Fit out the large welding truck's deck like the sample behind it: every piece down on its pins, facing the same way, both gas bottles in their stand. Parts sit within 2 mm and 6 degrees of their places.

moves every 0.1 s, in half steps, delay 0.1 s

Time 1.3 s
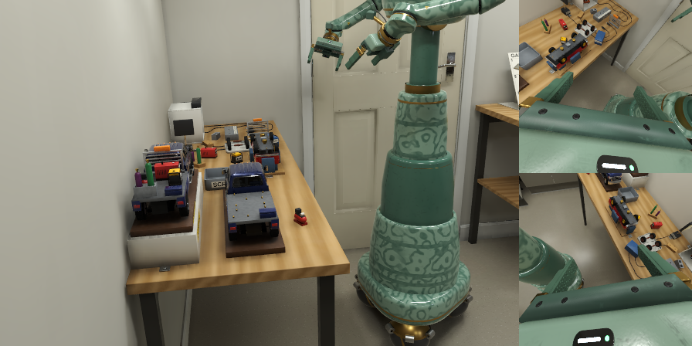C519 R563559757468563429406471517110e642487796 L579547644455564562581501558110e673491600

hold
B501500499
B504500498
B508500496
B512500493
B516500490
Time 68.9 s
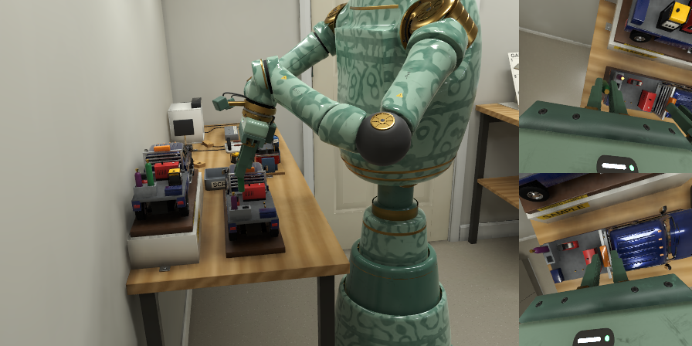C519 R487593545469595498493500600020e497555617 L484583498465594497491499600013e549554447

R499482584499516497500 L521510553
R493496604500528496503e503484589 L515520543501502498500
R489504611500542493500e509484594 L510526525
R489510611500552493504e514480590 L505522510
R490512610500560493500e519476586 L502514501
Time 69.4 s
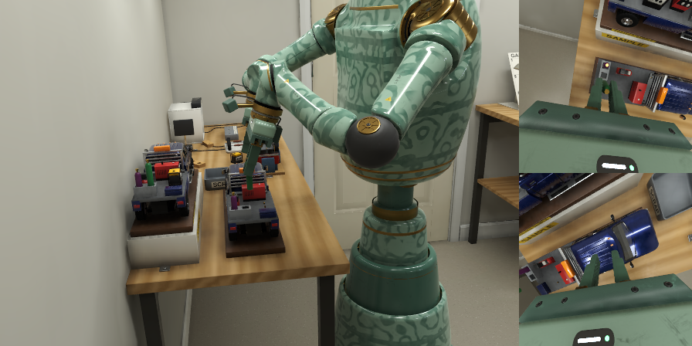C519 R485592571473596505522501598025e498550640 L488588508465594498491499600013e547557452

R492512606498564492500e523476583 L502508501
R491512603496566491500e530476580
R490514602495564492505 L500500500
R488514601494564494500
R491514601494564494500
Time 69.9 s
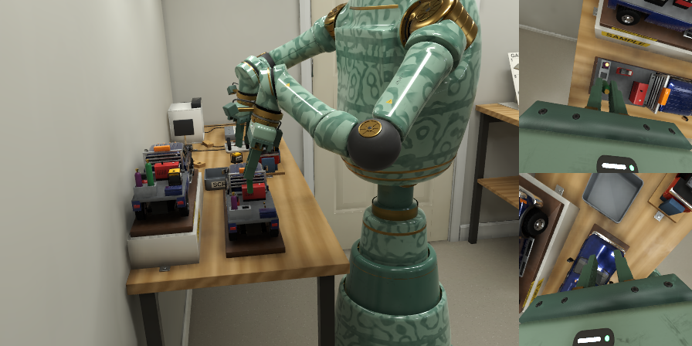C519 R482596599486598514573501568030e507544662 L488589508465594498491499600013e547558452

R490512598494564494500
R490514598493562496505
R490514598492562497500
R488512597492564497500
R488512597494564498500
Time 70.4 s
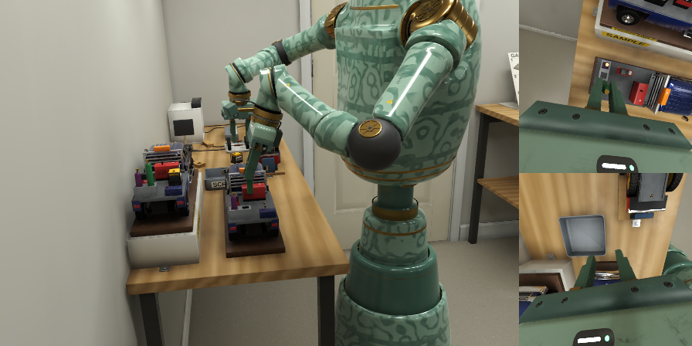C519 R479599626498599512599500515035e520535679 L488589508465594498491499600013e547558452

R488514597493562500504
R486514597492562502500
R486514597492562502500
R486514597492564502500
R486516597493562503504
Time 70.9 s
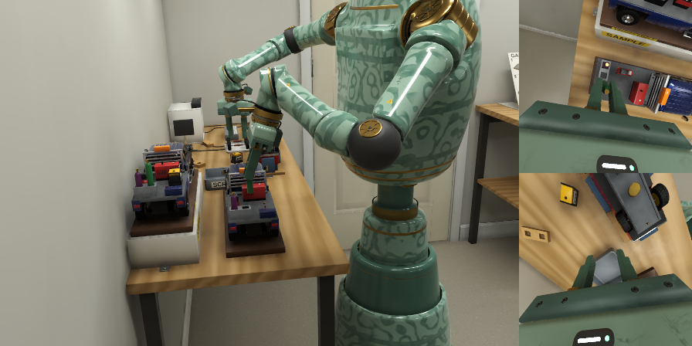C519 R475603652502600504590500457039e531525687 L488589508465594498491499600013e547558452

R486520600495554504500
R486524600495542504500
R487526591498528503500
R489528578501516503500
R493528552501508503500
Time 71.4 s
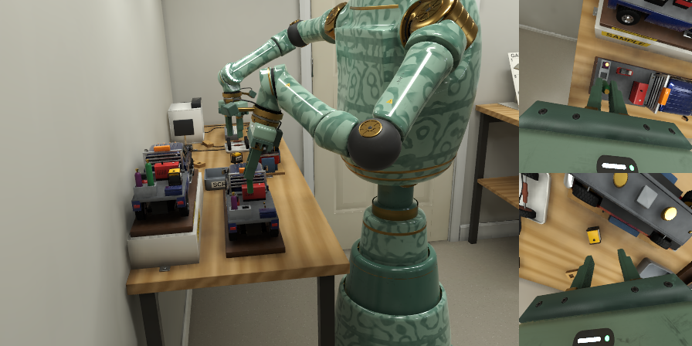C519 R472610677500600500570500428043e535522689 L488589508465594498491499600013e547558452

R497526531500502500500
R499518513
R500510504
R500504500
hold
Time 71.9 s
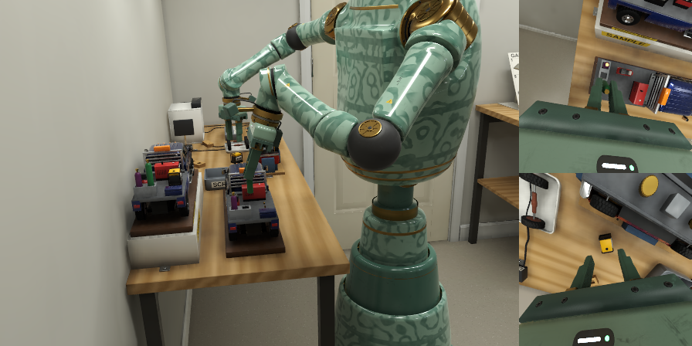C519 R471615681500600500569500428043e534525688 L488589508465594498491499600013e547558452

hold
hold
hold
R500508500500502500500 L496508500
R501522498 L491518499
R501540498500504500500 L487528499
